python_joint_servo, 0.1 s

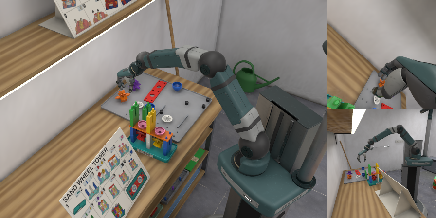R joints 74 36 82 25 -7, 258 -643 292, -7 -2 -100, 37 -93 0, 33, tips 15 23 125, 21 70 125, 4 71 125. Torso joints 674. Base. Camera 866 548 1332, -43 -62 -66, -83 55 3
arm.servo_j([1.289, 0.621, 1.431, 0.442, -0.117])
arm.gripper.move(0.033)
arm.move_thumb(0.015, 0.023, 0.125)
arm.move_index(0.021, 0.070, 0.125)
arm.move_middle(0.004, 0.071, 0.125)
torso.move(0.674)
base.move(0.000, 0.000, 0.000)

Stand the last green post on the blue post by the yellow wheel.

arm.servo_j([1.292, 0.618, 1.434, 0.440, -0.118])
arm.move_thumb(0.015, 0.022, 0.125)
base.move(-0.004, 0.000, 0.001)
